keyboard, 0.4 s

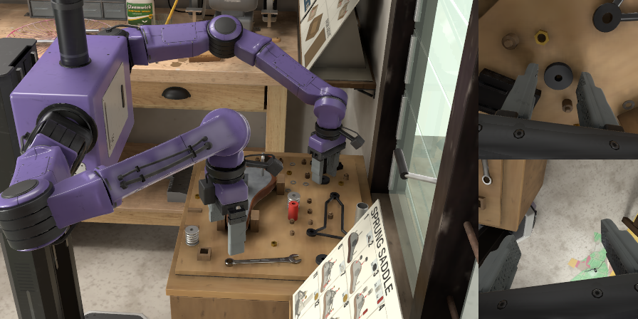R -19 750 953, 0 100 0, 36 0 -93, 94. L 233 956 1459, 0 100 -1, -76 -1 -65, 46. Base. Camera 1793, 0 53 85, 100 -1 0

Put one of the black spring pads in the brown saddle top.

L> a1 f2
